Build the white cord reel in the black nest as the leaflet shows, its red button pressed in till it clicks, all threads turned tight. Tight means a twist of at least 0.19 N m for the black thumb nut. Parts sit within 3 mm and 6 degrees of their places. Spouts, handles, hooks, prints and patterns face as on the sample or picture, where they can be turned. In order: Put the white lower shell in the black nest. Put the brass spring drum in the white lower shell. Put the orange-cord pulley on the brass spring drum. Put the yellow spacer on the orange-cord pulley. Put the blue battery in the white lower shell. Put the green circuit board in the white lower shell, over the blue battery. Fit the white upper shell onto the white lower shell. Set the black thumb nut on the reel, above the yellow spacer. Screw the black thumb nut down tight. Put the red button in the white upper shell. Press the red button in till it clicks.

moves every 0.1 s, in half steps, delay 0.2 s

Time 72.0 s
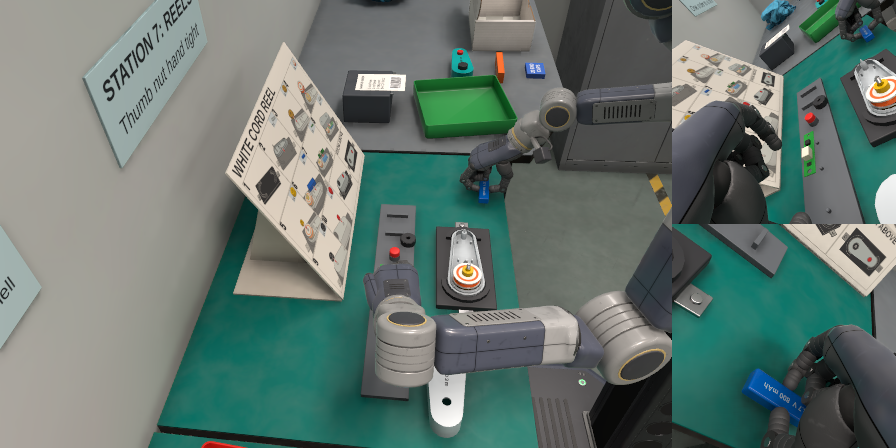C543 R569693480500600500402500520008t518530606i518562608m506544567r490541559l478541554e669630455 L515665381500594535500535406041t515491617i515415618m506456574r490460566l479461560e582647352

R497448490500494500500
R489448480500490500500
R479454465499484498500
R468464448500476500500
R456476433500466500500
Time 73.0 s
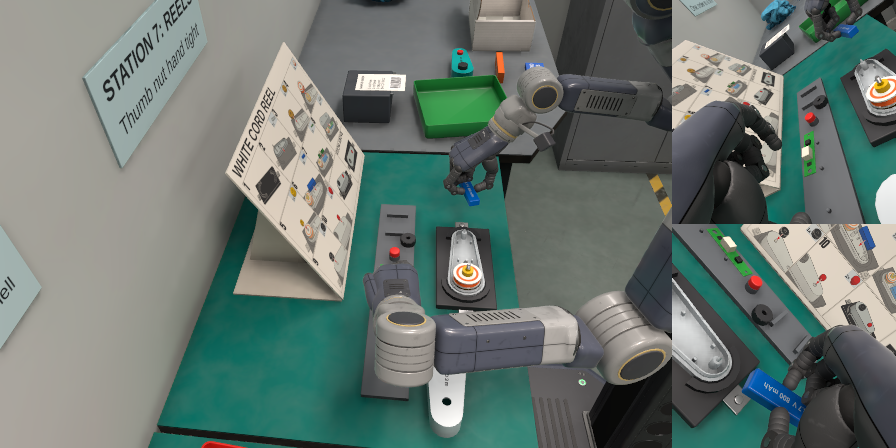C543 R556676459500600500401500484008t518530606i518562608m506544567r490541559l478541554e656641464 L515665381500594535500535406041t515491617i515415618m506456574r490460566l479461560e582647352

R469496446502444506500t499501500i501496498
R479498458502440509500
R488498473503436510500
R495498481504432512500
R499498486504430512500
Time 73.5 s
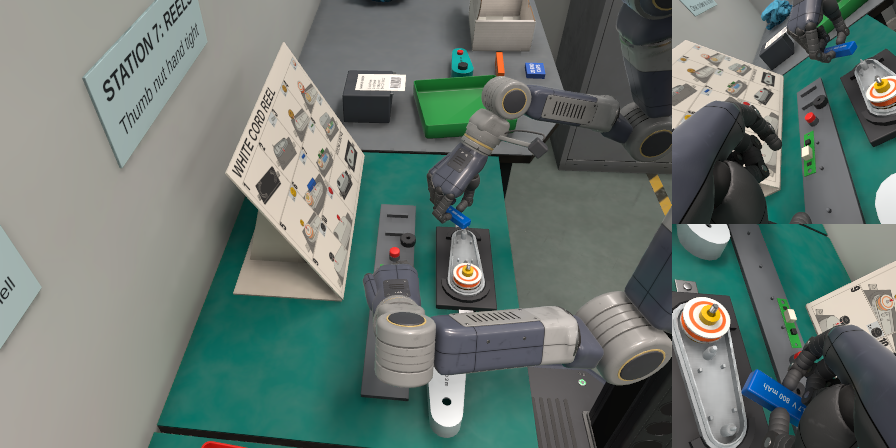C543 R545675441496600502421498438009t518530607i518562608m506544567r490541559l478541554e638649467 L515665381500594535500535406041t515491617i515415618m506456574r490460566l479461560e582647352

R497500487504430512500
R497500487504430512500
R498500488504430512500
R498498488504430512500
R498500488503430510500
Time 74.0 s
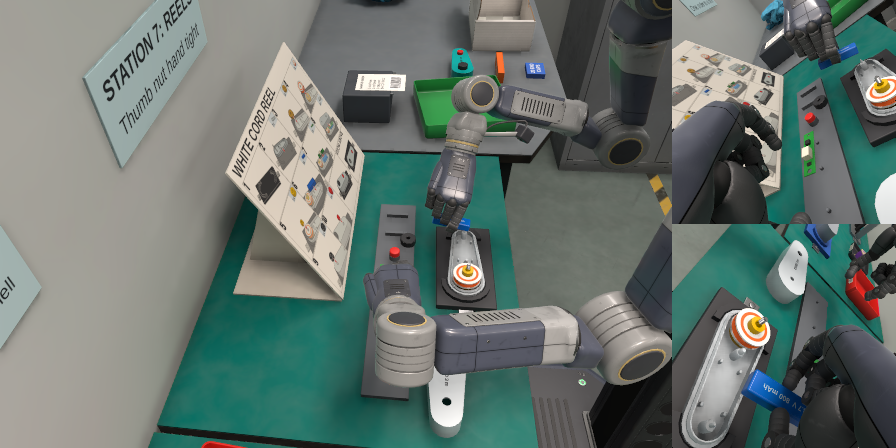C543 R543675436484599499482496402009t518530607i518562608m506544567r490541559l478541554e625652466 L515665381500594535500535406041t515491617i515415618m506456574r490460566l479461560e582647352

R501500489504430507500
R505500491507432505500
R508500494507444502500
R509502495506454498500
R510502497505460496500e459492510
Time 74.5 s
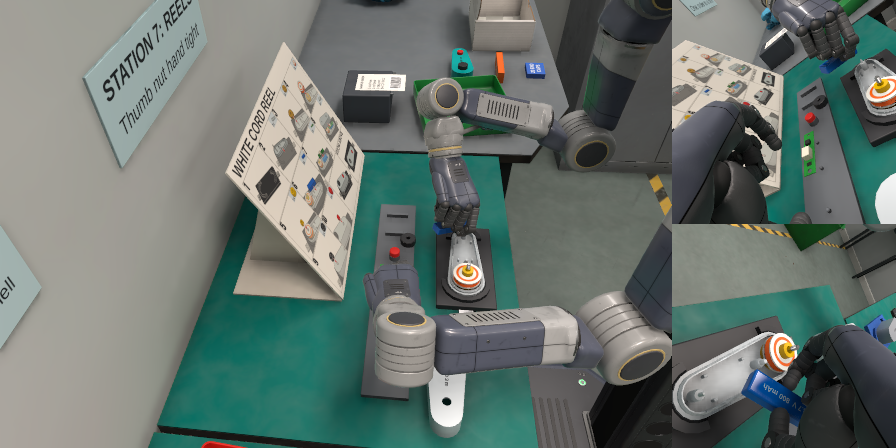C543 R542675433480597491546501411009t518530607i518562608m506544567r490541559l478541554e608651464 L515665381500594535500535406041t515491617i515415618m506456574r490460566l479461560e582647352

R507500496505464496500e460490533
R509500498506468495500e459488551
R511502501505470493500e461484553
R513504500505472493500e462482549
R513502497505470493500e459480544
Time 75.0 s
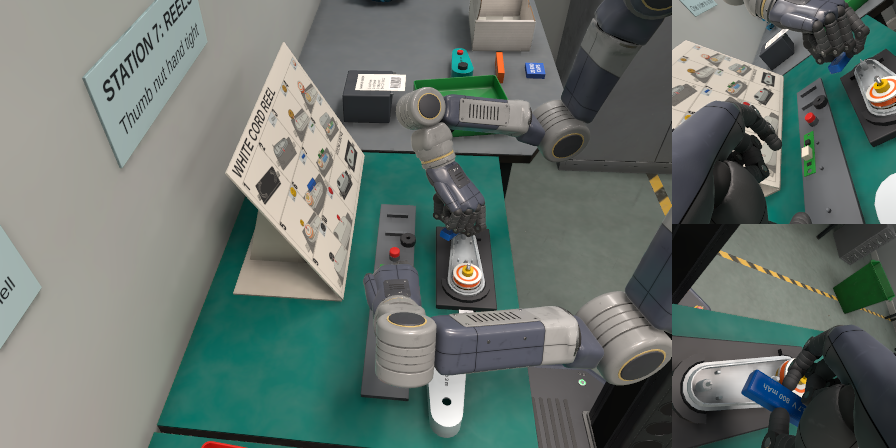C543 R545675432487599490574503433009t518530607i518562608m506544567r490541559l478541554e598649470 L515665381500594535500535406041t515491617i515415618m506456574r490460566l479461560e583647352

R516504497506458492500e443470544
R520508496510446490500e427456544
R519514498511448488500e432456530
R517520499508458491500e446466510
R513522497505470493500e466478502
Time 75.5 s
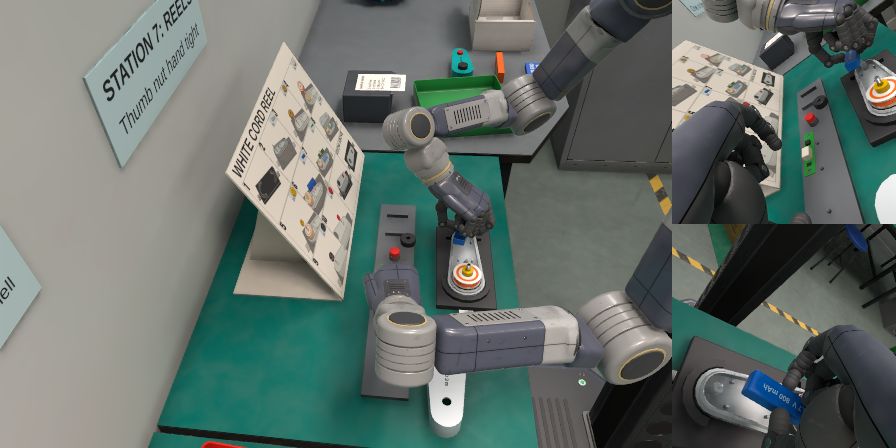C543 R549677432498600495594500466009t518530607i518562608m506544567r490541559l478541554e584642483 L515665381500594535500535406041t515491617i515415618m506456574r490460566l479461560e583647352

R509522498503482497500e479486499 L503498500
R506518501502492499500e488490502
R503512500e491492505
hold
hold
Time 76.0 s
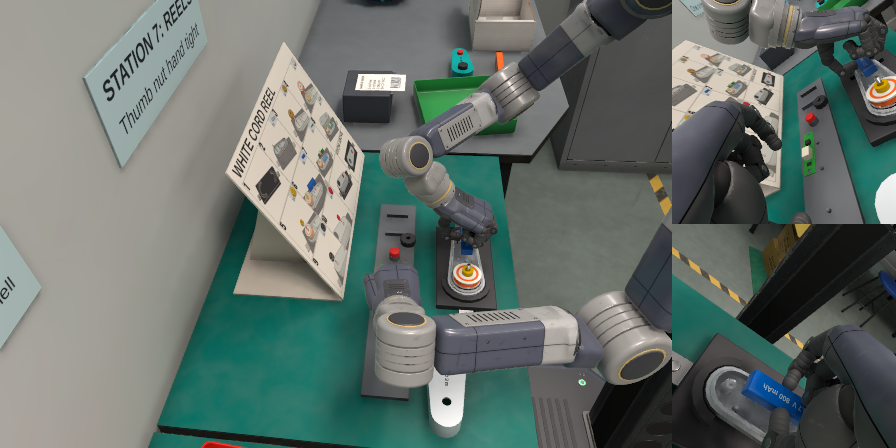C543 R551683431503600499599497485009t518530607i518562608m506544567r490541559l478541554e576636485 L515665381500594535500535406041t515491617i515415618m506456574r490460566l479461560e583647352

hold
hold
R503500500501500502500
R504502502e492492506
R504504502503498503500e488488510
R503504503504498505500e488488507
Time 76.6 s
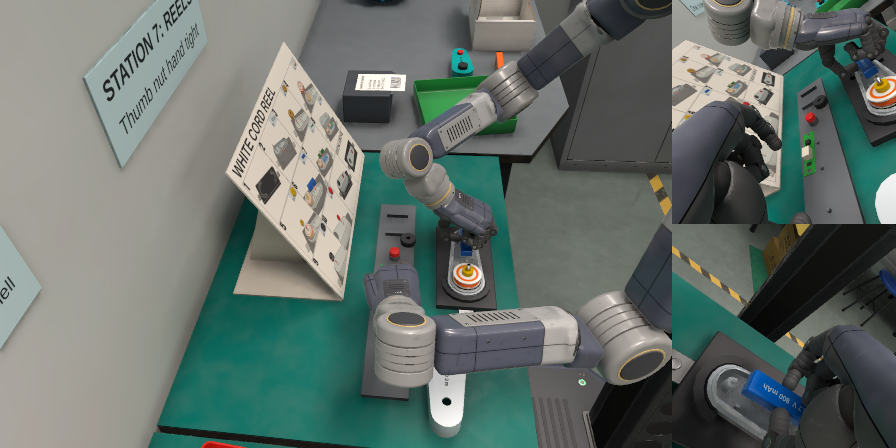C543 R551684431503600499599497485009t518530607i518562608m506544567r490541559l478541554e575635485 L515665381500594535500535406041t515491617i515415618m506456574r490460566l479461560e582647352

Re491490505
R503502500501500502500
hold
hold
hold
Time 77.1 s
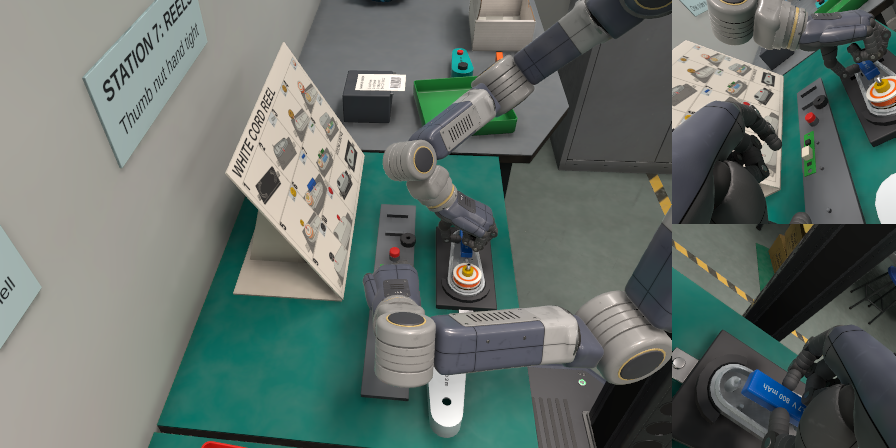C543 R551685432500600501599500486009t518530607i518562608m506544567r490541559l478541554e573633487 L515665381500594535500535406041t515491617i515415618m506456574r490460566l479461560e583647352

R503500500501498502500e489492506
R504502502e488488510
R503504503500500503500e493490511
R501508502498500504500e496492508
R501510502
R503512500
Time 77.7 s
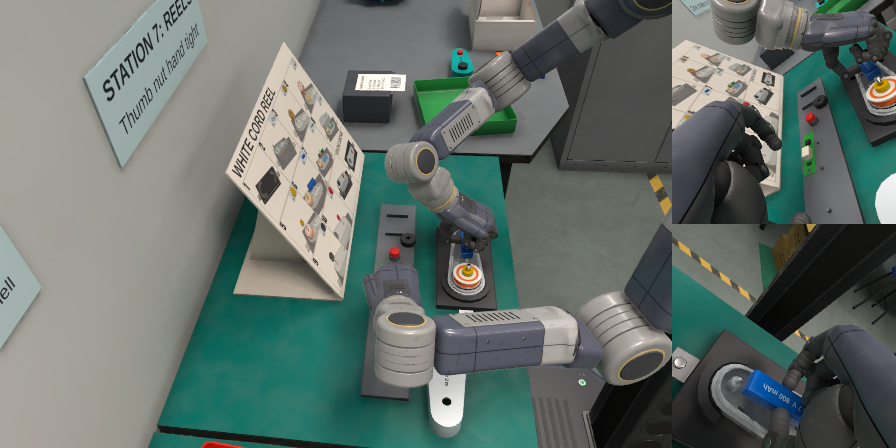C543 R551686432499600502599501487009t518530607i518562608m506544567r490541559l478541554e572632489 L515665381500594535500535406041t515491617i515415618m506456574r490460566l479461560e582647352

R503514500
R501514502
R503508503
R504504502
hold
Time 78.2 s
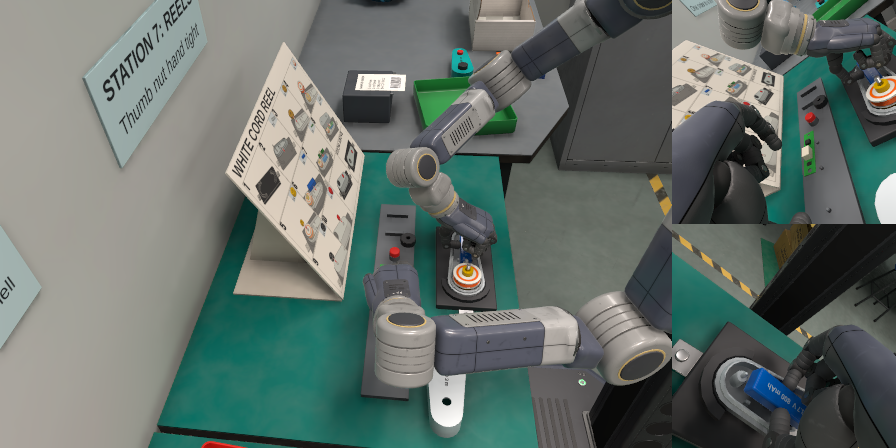C543 R551689432498600502599502487008t517530607i518562608m506544567r490541559l478541554e572632489 L515665381500594535500535406041t515491617i515415618m506456574r490460566l479461560e583647352

hold
Ri500497499
Ri500499500
Rt500499500i500501500
Rt500497500i500502500
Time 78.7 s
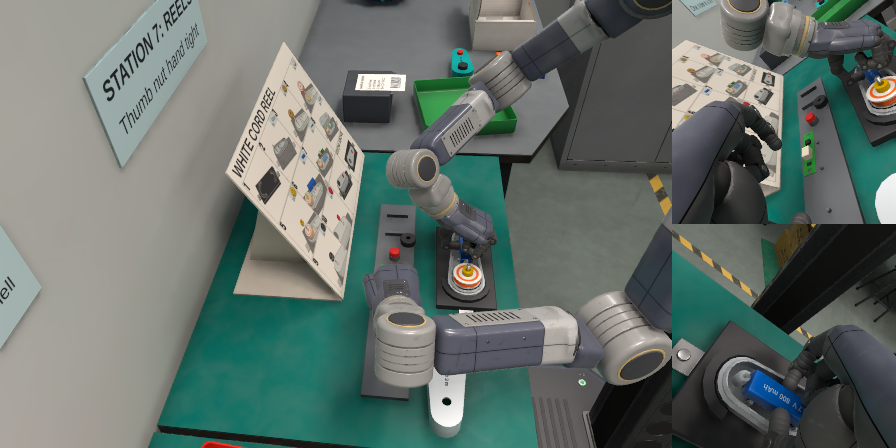C543 R551689432498600502599502487008t517530607i518562608m506544567r490541559l478541554e572632489 L515665381500594535500535406041t515491617i515415618m506456574r490460566l479461560e583647352

Rt500496501i500504500
Rt500496501i500504500
Rt499497500i499505501
Rt499497500i499505501
Rt499497500i499506501
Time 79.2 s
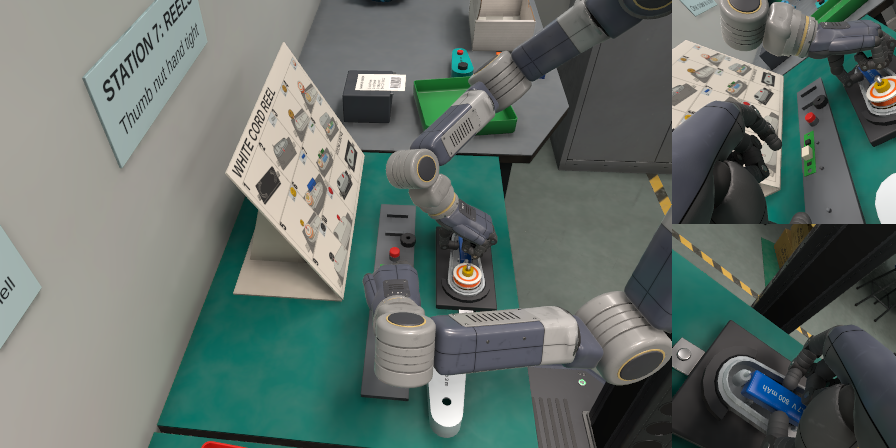C543 R551690432498600502599502487012t518526607i518563607m506544567r490541559l478541554e572632489 L515665381500594535500535406041t515491617i515415618m506456574r490460566l479461560e583647352

Rt500498500i499506501
Ri499507502
Ri499507502
hold
Ri499508503 Lt500498497i500504494
R506496501 L504498502498498501500t501489489i501512489
R506490501t500500501i499509503 L504498505497496500500t501489490i501511491
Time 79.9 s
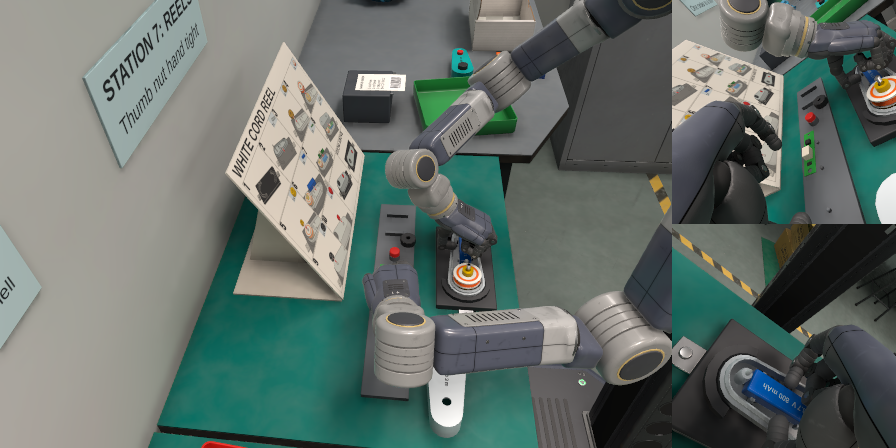C543 R551690432498600502599502487016t517524606i518564606m506544567r490541559l478541554e572632489 L515665381500594535500535406040t515491617i515415618m506456574r490460566l479461560e583647352

R507478499e489486509 L503500510496492498500t501490493i501509496
R504466502t501502500i500502500m500500502r500500502l500500501e478474518 L501500514494486499500i501506499
R498452504500504503500i500496499m500499505l500500502e476464527 L500500518492480499500i501505500
R496444508497508505500t500502499m500499505l500500503e479458538 L498502523492476499500
R492446519492518512500i500496499m500500505r500500502l500500502e499462555 L498502523490474500500t500499500i500501500
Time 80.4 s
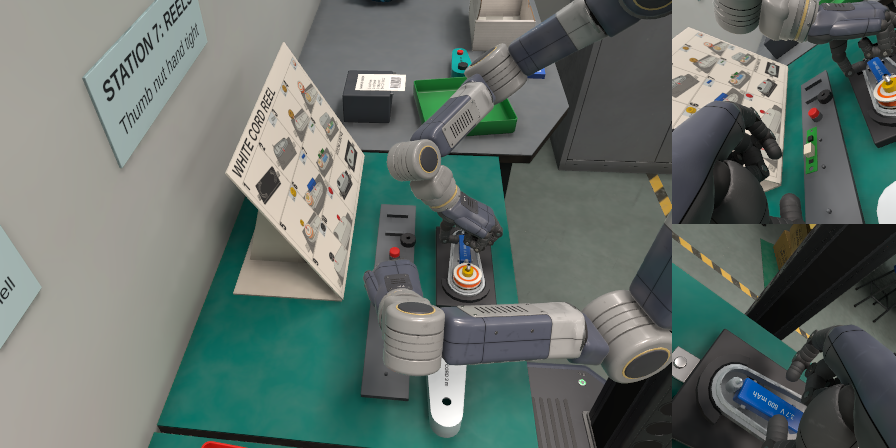C543 R551684432498600502599503487019t517524607i517572609m506544568r490541560l478541554e570629491 L515665383498595531509531405019t516478606i517430608m506456574r490460566l479461560e585648353

R490452529488528517500m500500503r500500502l500500502e528482565 L499502524489474499500t501497500
R486460540483538524500r500500502 L500500526489474499500t500500499i500502499m500500499
R481470549480548529500r500500502 L500500526489472499500t500498500i499500500m500500501
R476478556480556526500r500500502l501500501 L500500526489472499500t500499500i500502500m500500499
R471482560481560521500 L499502524490474498500t500497500i500503499m500500497r500500497l500500498
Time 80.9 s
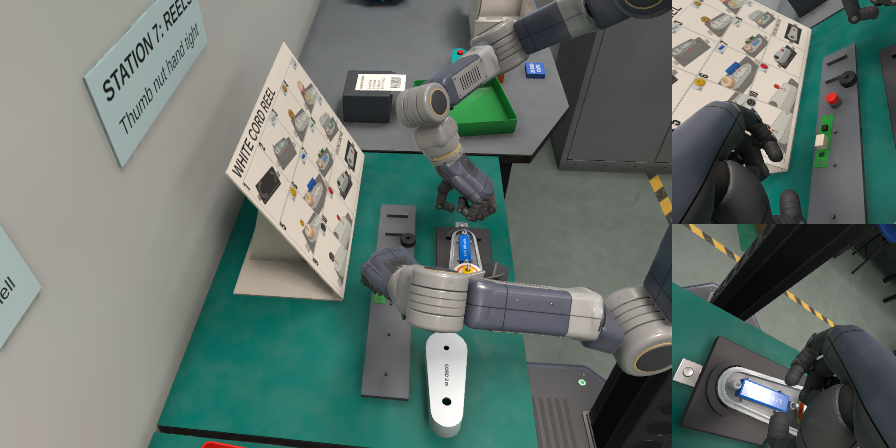C543 R547671439481598494591515461014t517526606i517568608m506543574r490541563l478541558e575623506 L513666389493598520532521408016t517476606i517433607m506456574r490460566l479461560e592650357

R467484561481564515500r500499501l501499501 L498504523490474498500t500499500i500499500m500500501r500500501l500501500
R464484563482568507500r500499501e588534498 L498504523489472499500m500500502r500500501l500500501
R464486563483566498500 L497504528492468499500m500500502l500500501
R464488563481564492500l500499501 L495506532493462498500
R466490559476560483500 L496510539493454495500
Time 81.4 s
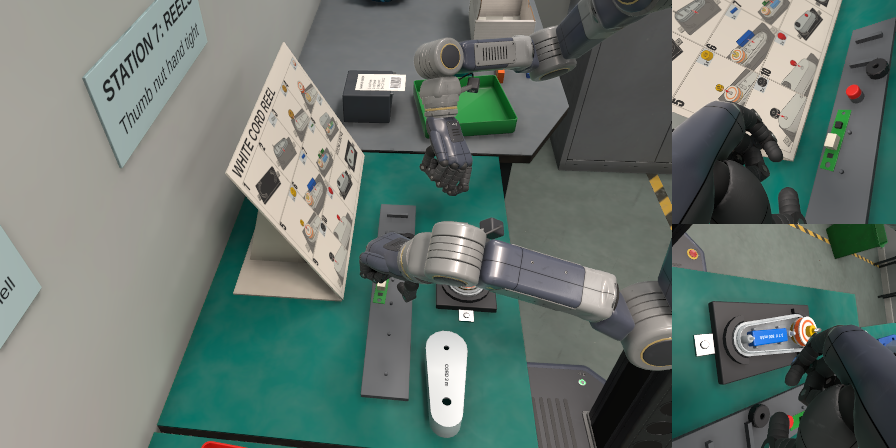C543 R537666456463593495550515415014t517526606i517568608m506543574r490540566l479540559e602632514 L512667396492599508556511418014t517473606i517432608m506456574r490460566l479461560e597651359

R466494556470554476500 L494514543496446493500
R469496551465544469500 L492518548499440493500
R473498546462538466500 L492522548499440493500
R476500537466530471500 L493528542501448494500
R483500530473524476500 L494532531501458494500
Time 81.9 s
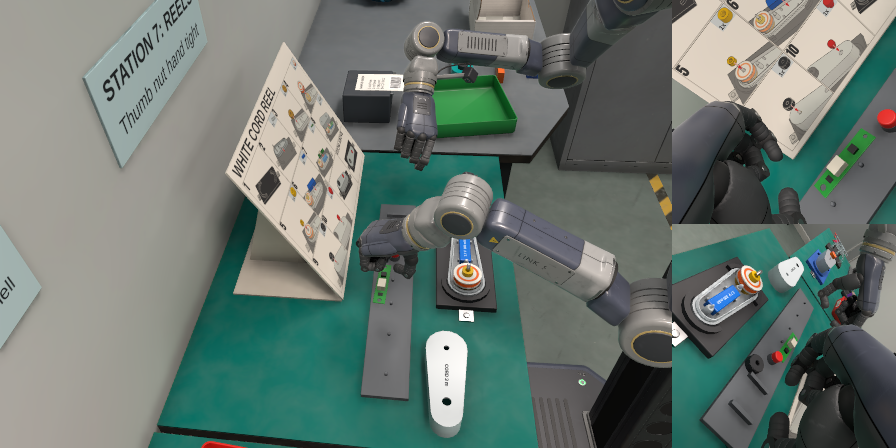C543 R529665470477596487505487401014t517526606i517568608m506543574r490540566l478539560e609635512 L511671406496600501585504448014t517474606i517432608m506456574r490460566l479461560e599651360

R490500519480516482500 L500538518500472497500
R496500508490510490500 L501540507500486500500
R500498503496504495500 L501538502502494499500
R502498499 L502530499
L502520499
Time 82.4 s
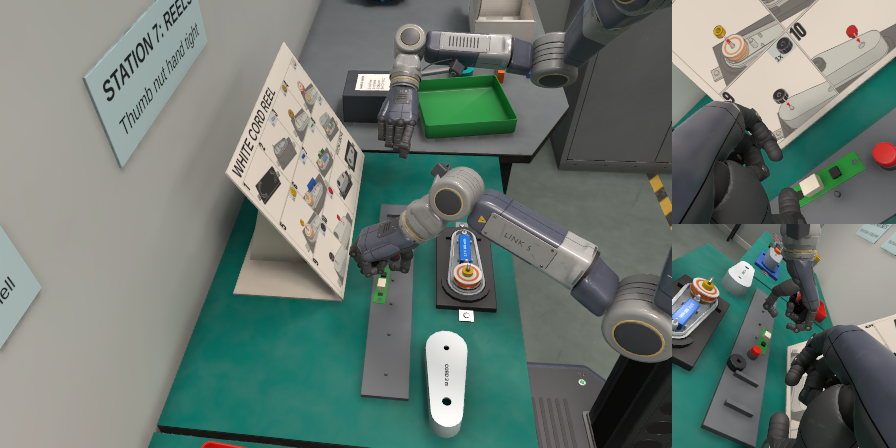C543 R525665477493594467480466408014t517526606i517568608m506543574r490540566l478539560e606634512 L509682414500600500598500479014t517474606i517432608m506456574r490460566l479461560e595651362

L502512499
hold
hold
hold
hold
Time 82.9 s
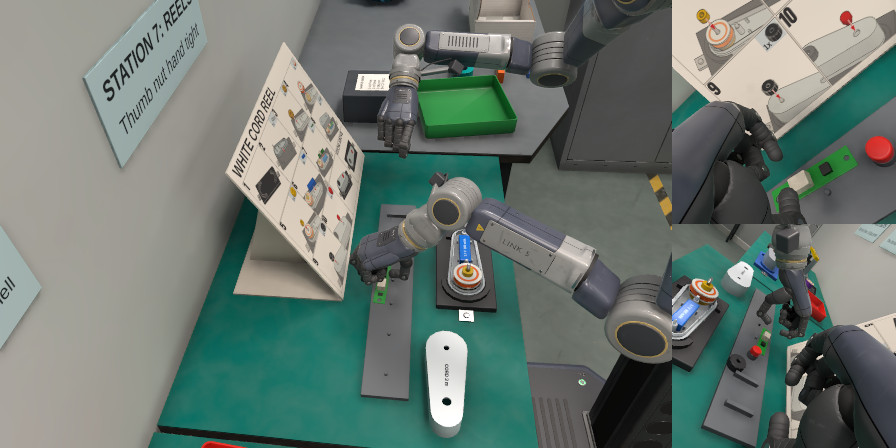C543 R525665477493594467480466408014t517526606i517568608m506543574r490540566l478539560e605634512 L509686414500600500598500480014t517474606i517432608m506456574r490460566l479461560e596651361

hold
R503498495 L502498496
hold
L502500496
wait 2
L502504499
L502510499
